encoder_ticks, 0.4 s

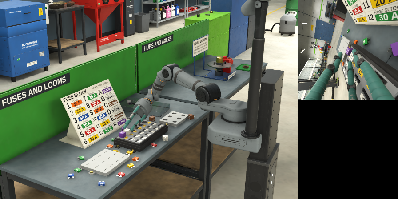R joints 1 21 72 77 34 99 28, 642 113 907, 7 94 -34, 87 -22 -44, 40. Torso joints 751. Base. Camera -466 2002 1875, 43 -83 -35, -89 -46 0
2056,2287,2862,2919,2440,3171,2367,40,751,0,0,2048

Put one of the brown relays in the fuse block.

2085,2292,2766,2922,2353,3146,2363,40,752,0,0,2048
